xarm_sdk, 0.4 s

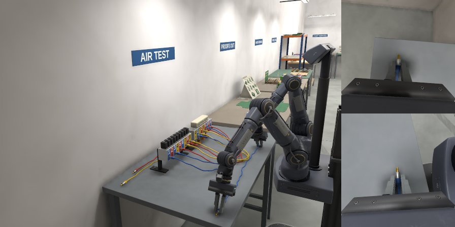R 310 -129 15, -5 -42 -90, -99 12 0, 15. L 307 676 15, 0 42 -91, 100 -1 0, 13. Base. Camera -42 1629 746, 50 -82 -27, -86 -51 -4
right.set_servo_cartesian([309.8, -129.4, 15.1, 180.0, -25.3, -96.6])
right.set_gripper_position(112)
left.set_servo_cartesian([306.9, 675.7, 15.1, -180.0, -25.0, 89.6])
left.set_gripper_position(103)
base.move(0.0, 0.0, 0.0)

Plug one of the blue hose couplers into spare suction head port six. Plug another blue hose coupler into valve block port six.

right.set_servo_cartesian([310.2, -129.4, 24.2, 179.8, -25.1, -96.3])
right.set_gripper_position(0)
left.set_servo_cartesian([308.6, 673.5, 24.6, -180.0, -24.8, 89.7])
left.set_gripper_position(0)
base.move(-0.2, 0.0, 0.0)
